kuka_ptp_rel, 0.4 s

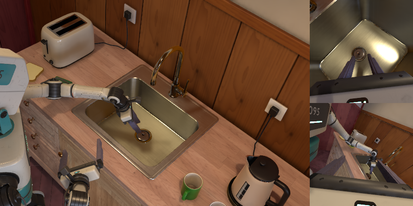R joints 20 29 7 142 -85 81 -38, 341 -64 1121, 24 94 -24, 91 -14 38, 128. L joints 56 26 -49 75 -137 78 22, 664 190 847, 45 -9 -89, -21 -98 -1, 50. Torso joints 344. Camera 195 -919 2351, 30 61 -74, 94 -32 11

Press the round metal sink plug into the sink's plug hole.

R: PTP_REL {A1 0.01, A2 -0.01, A3 -0.03, A4 -0.05, A5 -0.01, A6 0.00, A7 -0.03}
L: PTP_REL {A1 -2.55, A2 4.85, A3 0.79, A4 16.14, A5 -0.36, A6 6.48, A7 8.03}
